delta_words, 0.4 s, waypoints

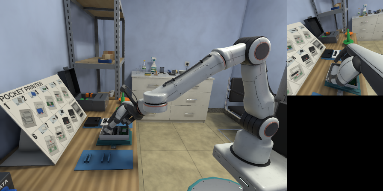R -149 350 636, -70 71 -4, -4 2 100, 39, tips 21 24 177, 21 108 178, 9 61 97, -14 61 84, -31 58 76. Camera 426, 1 30 95, 100 -4 0

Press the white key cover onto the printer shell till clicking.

R up 12 tipaway 0 open 1t500500500i500500500m500500508r500496508l502498508
